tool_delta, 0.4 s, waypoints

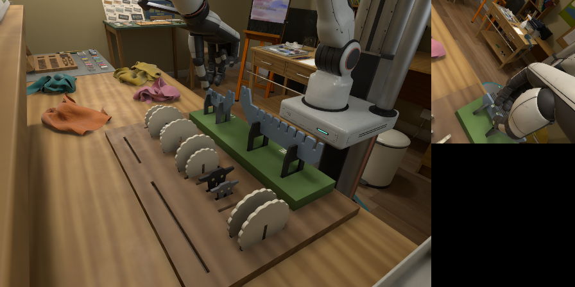R -9 237 733, 6 100 1, 51 -4 86, 19, tips 21 46 177, 34 86 178, 9 86 178, -14 57 93, -30 56 84. Camera 405, 1 52 85, 100 -3 0

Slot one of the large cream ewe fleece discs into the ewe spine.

R520474491498502424499t500500500i500500500m500500500r500501499l500500500
